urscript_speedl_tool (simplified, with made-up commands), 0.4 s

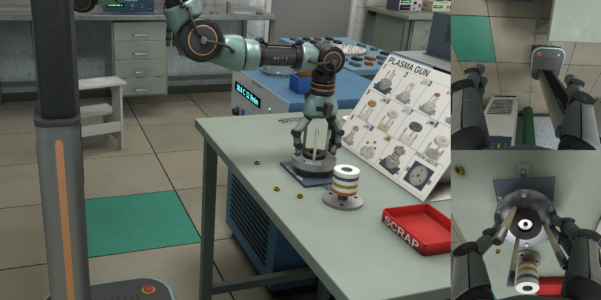R 252 483 1242, 0 100 0, 95 0 32, 76, tips 0 -47 145, 12 47 147, -12 46 147. L -149 329 1729, 0 100 0, 30 0 -95, 126, tips 0 75 145, 12 -74 147, -12 -74 147. Base. Camera 554, 2 37 93, 100 -4 0

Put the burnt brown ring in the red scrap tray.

right: speedl(in_tool([0.000, 0.000, 0.008, 0.00, 0.00, 0.00]), a=5)
right: rq_move(109)
right: set_thumb([0.000, 0.012, 0.000])
right: set_index([0.000, -0.012, 0.000])
right: set_middle([0.000, -0.011, 0.000])
left: speedl(in_tool([0.000, 0.000, 0.000, 0.00, 0.00, 0.00]), a=5)
left: rq_move(0)
left: set_thumb([0.000, 0.000, 0.000])
left: set_index([0.000, 0.000, 0.000])
left: set_middle([0.000, 0.000, 0.000])
set_base([0.000, 0.000, 0.000])
